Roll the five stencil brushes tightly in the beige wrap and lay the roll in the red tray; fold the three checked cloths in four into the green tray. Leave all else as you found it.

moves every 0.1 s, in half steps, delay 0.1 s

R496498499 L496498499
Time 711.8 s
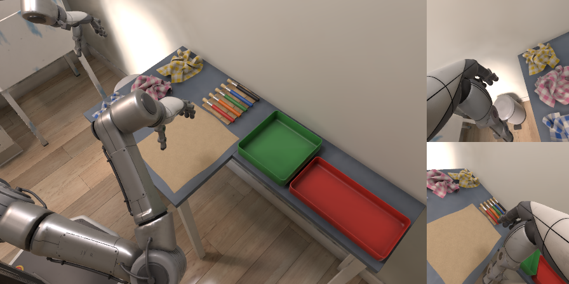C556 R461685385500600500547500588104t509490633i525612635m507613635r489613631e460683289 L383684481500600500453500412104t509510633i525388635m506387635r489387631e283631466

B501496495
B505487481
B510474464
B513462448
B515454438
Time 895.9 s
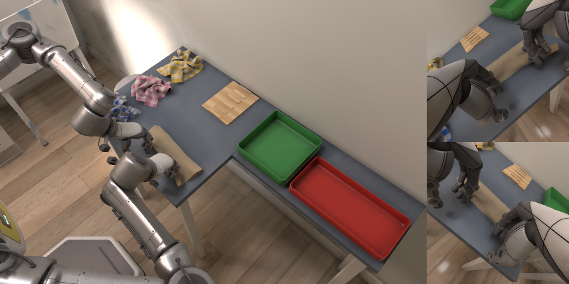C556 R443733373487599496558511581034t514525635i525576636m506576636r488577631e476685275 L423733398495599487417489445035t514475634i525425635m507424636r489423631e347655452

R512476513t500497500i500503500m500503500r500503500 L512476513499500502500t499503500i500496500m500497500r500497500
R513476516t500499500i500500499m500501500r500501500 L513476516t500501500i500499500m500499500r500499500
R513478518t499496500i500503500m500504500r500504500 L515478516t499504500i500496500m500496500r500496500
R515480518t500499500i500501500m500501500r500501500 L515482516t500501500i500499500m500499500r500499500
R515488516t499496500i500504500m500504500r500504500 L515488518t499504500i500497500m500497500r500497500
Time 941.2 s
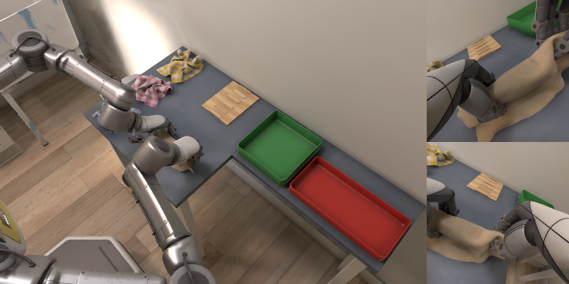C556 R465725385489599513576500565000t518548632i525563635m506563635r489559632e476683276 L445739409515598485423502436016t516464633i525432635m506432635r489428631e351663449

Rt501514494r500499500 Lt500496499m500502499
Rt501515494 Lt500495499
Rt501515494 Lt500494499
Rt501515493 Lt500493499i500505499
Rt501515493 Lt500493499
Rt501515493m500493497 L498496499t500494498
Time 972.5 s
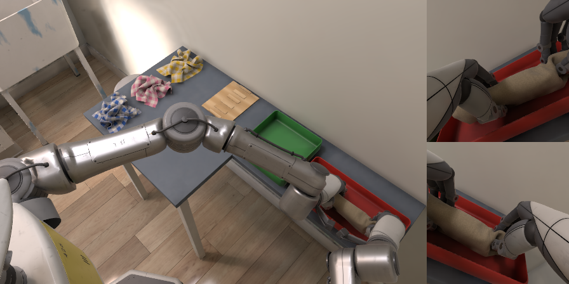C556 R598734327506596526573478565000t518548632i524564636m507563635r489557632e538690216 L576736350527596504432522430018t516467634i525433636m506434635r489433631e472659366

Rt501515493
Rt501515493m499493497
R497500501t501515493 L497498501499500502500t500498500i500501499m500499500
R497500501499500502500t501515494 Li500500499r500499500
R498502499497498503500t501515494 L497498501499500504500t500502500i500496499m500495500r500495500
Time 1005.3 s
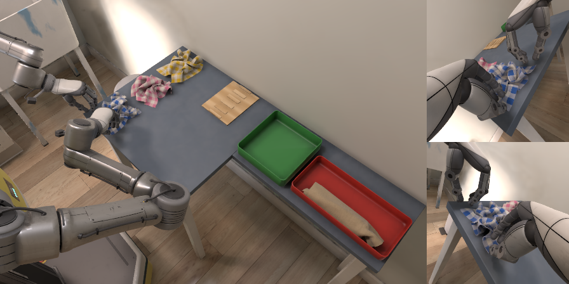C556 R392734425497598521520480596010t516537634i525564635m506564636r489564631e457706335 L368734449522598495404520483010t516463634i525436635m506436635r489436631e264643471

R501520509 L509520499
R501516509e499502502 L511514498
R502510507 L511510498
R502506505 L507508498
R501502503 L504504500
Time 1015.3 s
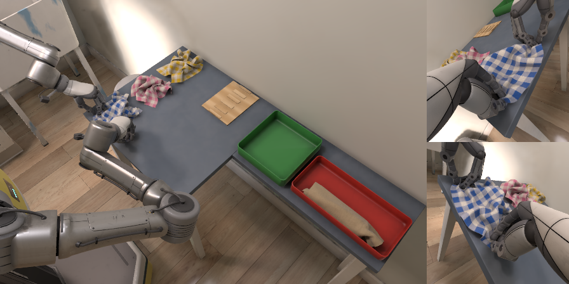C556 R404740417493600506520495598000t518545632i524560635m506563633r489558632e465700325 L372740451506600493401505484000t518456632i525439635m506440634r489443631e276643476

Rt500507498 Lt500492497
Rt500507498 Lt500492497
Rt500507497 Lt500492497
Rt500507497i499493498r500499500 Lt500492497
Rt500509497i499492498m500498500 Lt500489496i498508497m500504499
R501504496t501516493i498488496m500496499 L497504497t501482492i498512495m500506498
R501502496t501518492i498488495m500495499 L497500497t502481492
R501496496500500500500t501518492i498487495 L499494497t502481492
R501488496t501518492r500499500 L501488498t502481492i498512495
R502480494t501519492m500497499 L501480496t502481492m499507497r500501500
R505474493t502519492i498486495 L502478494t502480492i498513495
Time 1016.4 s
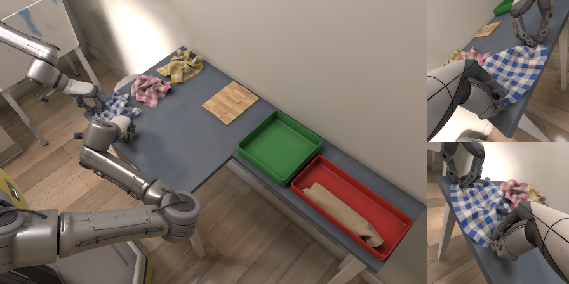C556 R405738416493600506520495598000t518545632i524560635m507560633r489557632e466699325 L372738451506600493402505483000t518456632i525440635m507439635r489443631e276641475

R512470492t502519492r500499500 L507474494t502480492
R519468488500498500500t502519492m499496499 L514470490t502480492
R528462483t502520491i498485494r500499500 L522464487t502480492m500508497r500501500
R536458477t502520491 L530458483t502480491
R539456476t502520491r500499500 L532456482t502480491
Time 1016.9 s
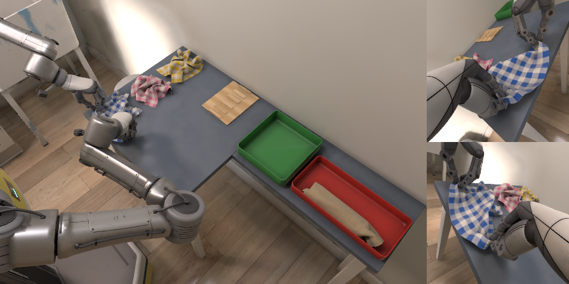C556 R411729413493600506519495598000t518545633i524560635m506559633r489556632e470692321 L376729449506600493402505483000t518455633i526439635m506439635r489445631e278638475

R539458474t502520491e527454463 L532454482t502480491
R539458474t502520491e525452460 L532456482t502480491i496514494m500508496
R539456476t502520491e524452460 L534454483t502480491
R538458478t502520491 L534456483t502480491
R536462479t502520491 L530460483t502480491
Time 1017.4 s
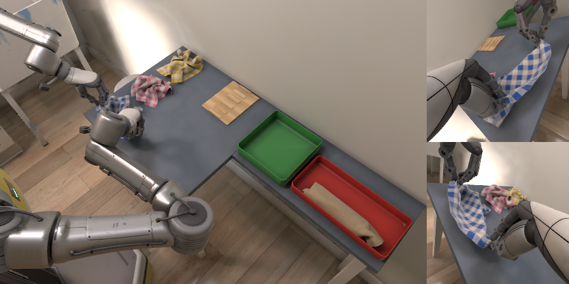C556 R421718407493600506519495598000t518545633i524560635m506559633r489556632e476680311 L385718445506600493401505483000t518455633i524439635m507440635r489445631e284634476

R526470482t502520491 L522470487t502480491m499508497
R518480487t502520491 L514478490t502480491
R507490492t502520491 L507488494t502480491
Rt502520491 Lt502480491
Rt502520491 Lt502480491
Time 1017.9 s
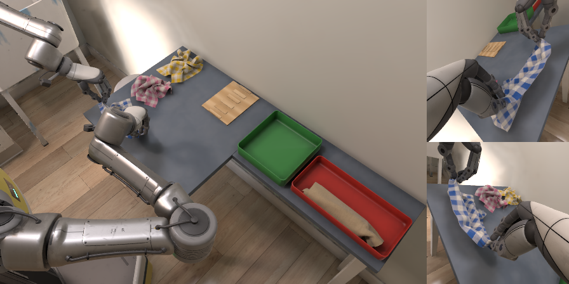C556 R425714405493600506519495598000t518545633i524560635m506559633r489556632e478676306 L388713443506600493402505483000t518455633i524439635m506441635r489445631e287632476

R500498500t502520491 Lt502480491
Rt502520491 Lt502480491
Rt502520491 Lt502479491
Rt502520491 Lt502479491
Rt502520491 L498500499t502479491r500501500
Rt502520491 Lt502479491
Rt502520491 Lt502479491
Rt502520491 Lt502479491
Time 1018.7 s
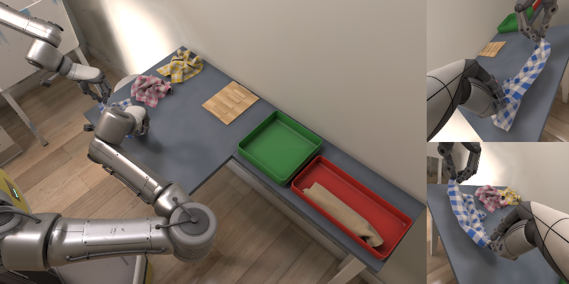C556 R425714405493600506519495598000t518545633i524560635m506559633r489556632e478675306 L388714443506600493402505483000t518455633i524439635m506440635r489446631e287632476

Rt502520491 Lt502479491
R501496496t502520491 L501494496t502479491
R507488492t502520491 L507486494t502479491
R517474489t502520491 L517474489t502479491e522484499
R529458485t502520491 L527460484t502479491
R539446480t502520491 L536448484502502501500t502479491
R543440477t502520491 L541440481t502479491
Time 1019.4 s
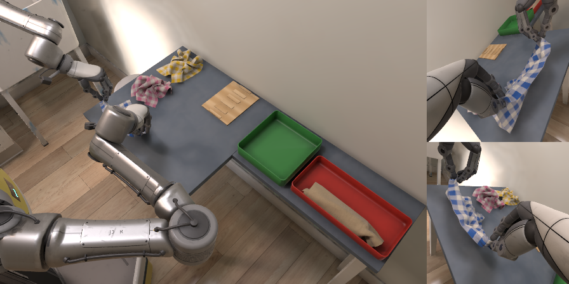C556 R430708403493600506519495598000t518545633i524560635m506559633r489556632e479668300 L392708441506600493401505484000t518455633i524439635m506440635r489446631e292628476

R543438476t502520491 L542436479t502479491
R543436476t502520491 L542436479t502479491
R545436476502502501500t502520491 L541436481t502479491
R544438478t502520491 L542438479t502479491
R543444476t502520491 L540442479t502479491e541474494
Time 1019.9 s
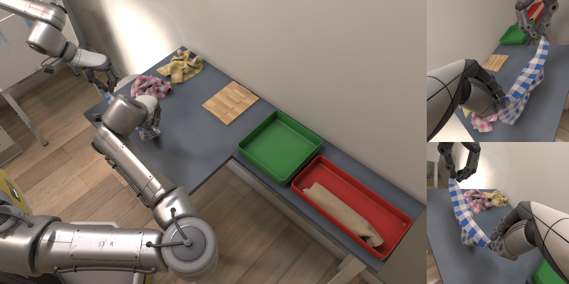C556 R441692397493600507520495598000t518545633i524560635m506559633r489556632e480654288 L403692436506600493401505484000t518455633i524439635m506440635r489446631e301622475

R539446474t502520491 L538448478501500498500t502479491e539474493
R538448473t502520491 L537450475t502479491e540476491
R537450475t502520491 L537450475t502479491e542480490
R539452476t502520491 L537450475t502479491e540480491
R539450474t502520491 L536452477t502479491e540480489
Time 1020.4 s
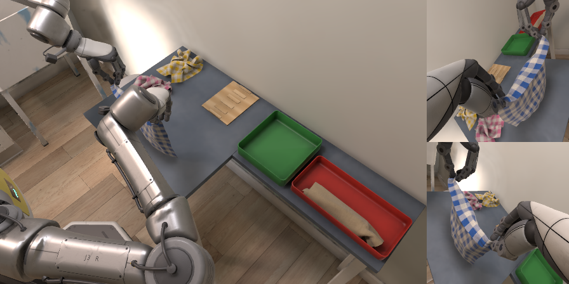C556 R452679391493599507520494598000t518545633i524560635m506559633r489556632e477643277 L414678431506600494401505484000t518455633i524439635m506440635r489446631e312615472

R538452473t502520491 L534454477t502479491e541480487
R534456477t502520491 L532456478t502479491e536482488
R529460481t502520491 L527462480t502479491
R520470486t502520491 L519472488t502479491
R512482492t502520491 L509482493t502479491
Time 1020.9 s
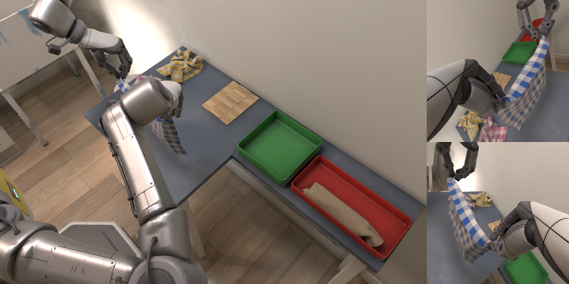C556 R461668385493599507520494598000t518545633i524560635m506558633r489556632e474637270 L422668425506600494401505484000t518455633i524439635m506440635r489446631e320610469

Rt502520491 Lt502479491
Rt502520491 Lt502479490i499515494m500508496
Rt502520491 Lt502479490
R496498499t502520491 Lt502479491
Rt502520491 Lt502479491
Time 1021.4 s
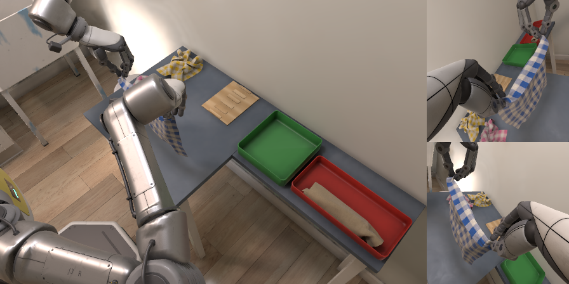C556 R462667384493599507520494598000t518545633i524560635m506558633r489556632e474636269 L423666425506600494401505484000t518455633i526439635m506440635r489446631e320610469

Rt502520491 L498498499t502479491
Rt502520491 Lt502479491
Rt502520491 Lt502479491
Rt502520491 Lt502479491
Rt502520491 Lt502479491
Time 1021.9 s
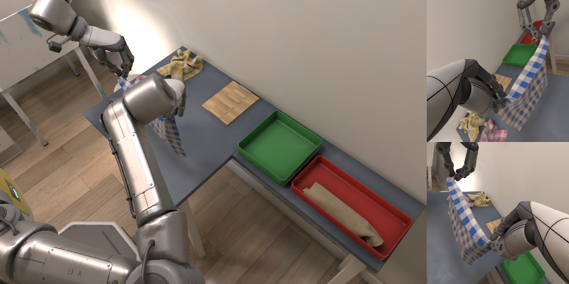C556 R462666384493600507520495598000t518545633i524560635m506558633r489556632e474636269 L423666425506600494401505484000t518455633i526439635m506440635r489446631e321610469

R495498502t502520491 L496498500t502479491
Rt502520491 Lt502479491
Rt502520491 Lt502479491
Rt502520491 Lt502479491
Rt502520491 Lt502479491
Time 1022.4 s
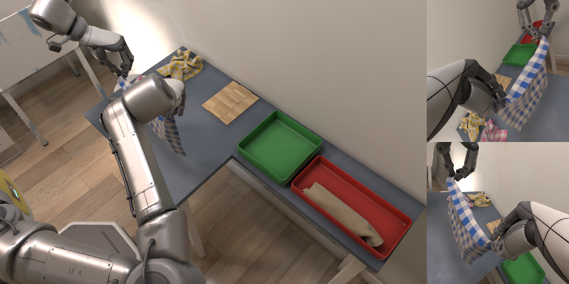C556 R462667384493600507520495598000t518545633i524560635m506558633r489556632e474637270 L423666425506600494401505484000t518455633i526439635m506440635r489446631e320610469

Rt502520491 Lt502479490
Rt502520491 Lt502479490
Rt502520491 Lt502479491
R498502499t502520491 L498504499t502479491
R498510499t502520491 L498512499t502479491
R498524499t502520491 L497526501t502479491
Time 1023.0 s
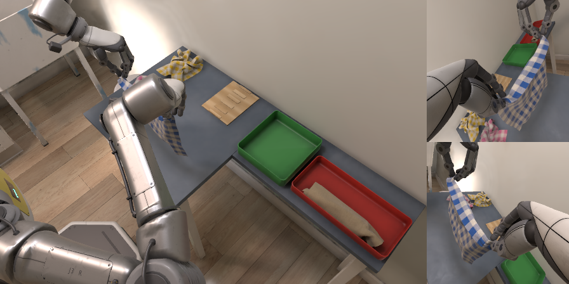C556 R462667384493600507520495598000t518545633i524560635m506558633r489556632e474637270 L423667425506600494401505484000t518455633i526439635m506440635r489446631e321610469

R499538502t502520491e502510501 L497540501t502479491
R500546504t502520491e504518501 L499550504t502479491
R504548506t502520491 L500554504t502479490
R511544511t502520491 L504554508t502479490
R519536518t502520491 L510546514t502479491
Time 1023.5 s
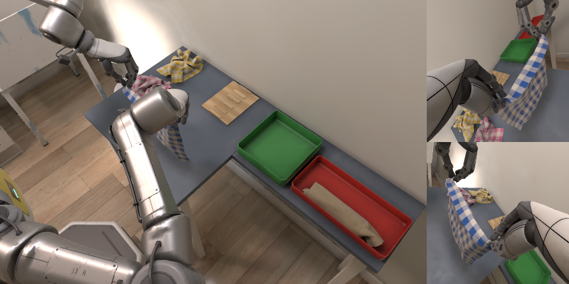C556 R464679386493600507520495598000t518545633i524560635m506558633r489556632e475642270 L424680426506600494401505484000t518455633i526439635m506440635r489446631e323616471

R523530524t502520491 L518538521t502479491
R526528529t502520491 L524532526t502479491e519522505
R528528528t502520491 L527530531t502479491e520522503
R530530528t502520491 L529528532t502479491e520524503
R530530528501500498500t502520491 L529532530t502479491
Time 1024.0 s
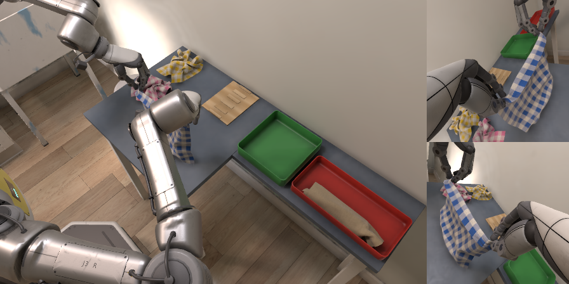C556 R471687393493599507520495598000t518545633i524560635m506558633r489556632e477648276 L431689433506600494401505484000t518455633i526439635m506440635r489446631e327622472

R527534529t502520491 L529536530t502479490
R527538529t502520491 L529538532t502479490
R527538529t502520491 L529540532t502479491
R527538529t502520491 L529540530t502479491
R527538529t502520491 L529540530t502479491
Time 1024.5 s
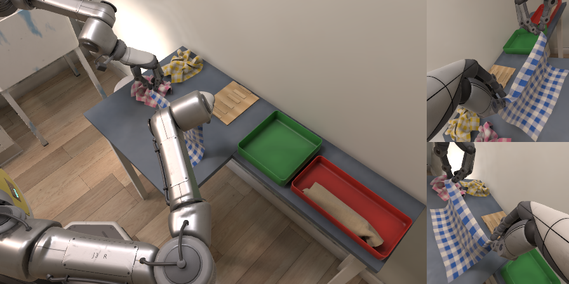C556 R479697401493600507520495598000t518545633i524560635m506558633r489556632e479655283 L439700441506600493401505484000t518455633i526439635m506440635r489446631e333630473

R527538529t502520491 L529540530t502479491
R527538529t502520491 L529542530t502479491
R527538529t502520491 L529542532t502479491
R527538529t502520491 L529540532t502479490
R527536529t502520491 L527538529t502479490
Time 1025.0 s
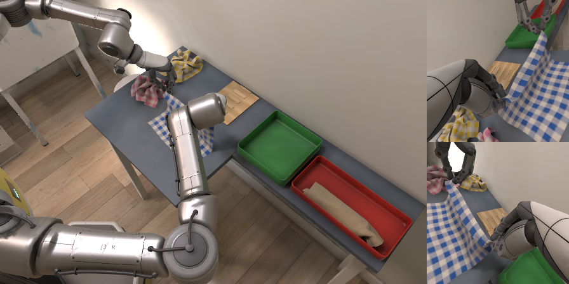C556 R488709409493600507520495598000t518545633i524560635m506558633r489556632e480662291 L448712450506600493401505484000t518455633i526439635m506440635r489446631e339640473

R526534527t502520491 L526536527t502479491
R522528521t502520491e500514530 L521530523t502479491
R513520516t502520491 L515522516t502479491
R507508509t502520491 L507510509t502479491
R499502502t502520491 Lt502479491
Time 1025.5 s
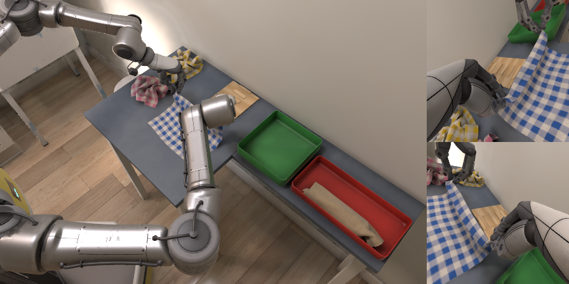C556 R493715414493600507520495598000t518545633i524560635m506558633r489556632e480665297 L453718455506600493401505484000t518455633i526439635m506440635r489446631e343647472

R498498499t502520491 Lt502479490
Rt502520491 L498498499t502479490
Rt502520491 Lt502479491
Rt502520491 Lt502479491
Rt502520491 Lt502479491
R495498496t502520491 L495500496t502479491
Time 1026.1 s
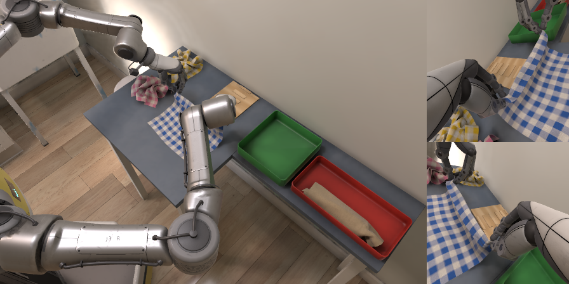C556 R493715414493600507520494598000t518545633i524560635m506558633r489556632e480665297 L453718455506600494401505484000t518455633i526439635m506440635r489446631e343647472

R492502493498500499500t502520491 L492502493499500502500t502479491
R485506488496500500500t502520491 L489504489498500506500t502479491
R477512483493500502500t502520491 L485508484499502508500t502479490
R470514476490498503500t502520491 L480512480498502510500t502479490
R467518473489498502500t502520491 L477514476498502512500t502479490
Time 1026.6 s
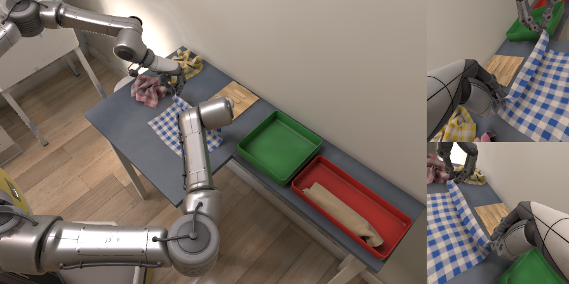C556 R490717411493600504520498598000t518545633i524560635m506558633r489556632e480665295 L451720452502600493401501485000t518455633i526439635m506440635r489446631e343647472

R467518473489500502500t502520491 L477514476498500512500t502479491
R467518473489500502500t502520491 L477516476498500512500t502479491
R469518474489498502500t502520491 L481516478498502510500t502479491e513500494
R469520475490498503500t502520491 L482516480498502510500t502479491
R472520479490500503500t502520491 L484516481498500510500t502479491
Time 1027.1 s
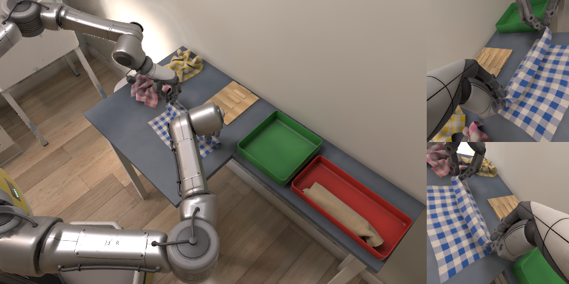C556 R482722404491599494519508598000t518545633i524560635m506558633r489556632e480666293 L446724446492599491401491486000t518455633i526439635m506440635r489446631e345646471

R477520481491500501500t502520491 L485518484498500510500t502479491
R480522484491498501500t502520491 L488518487499502508500t502479491
R482524485490498503500t502520491 L488518487499502508500t502479491
R481524487490500503500t502520491 L488518487499500508500t502479491
R481522487491500501500t502520491 L488518487499500508500t502479491
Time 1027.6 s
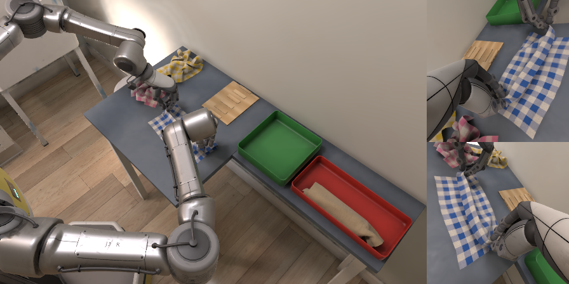C556 R476729398489598485518517597000t518545633i524560635m506558633r489556632e479667292 L442730442483598490403482487000t518455633i526439635m506440635r489446631e348647470

R481522487491498501500t502520491 L488518487499500508500t502479491
R484520486491498501500t502520491 L488516487498500506500t502479490
R487516489493500502500t502520491 L489512489498500506500t502479490
R490510492496500500500t502520491 L492508493t502479491
R493506495t502520491 L495504496t502479491
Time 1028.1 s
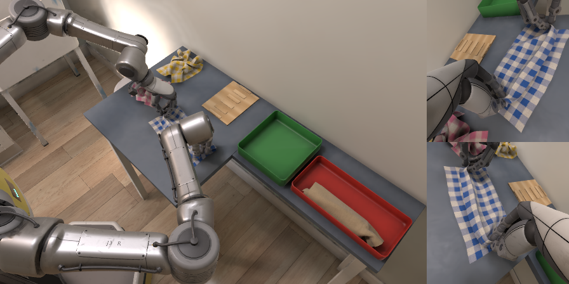C556 R473734395488597479517523596000t518545633i524560635m506558633r489556632e479669293 L439734440478597489404476487000t518455633i526440635m506440635r489446631e349649469

R496502499498500499500t502520491 Lt502479491
Rt502520491 Lt502479491
Rt502520491 Lt502479491
Rt502520491 Lt502479491
Rt502520491 Lt502479491
Rt502520491 Lt502479491
R496498499503500499500t502520491 L496500499t502479491
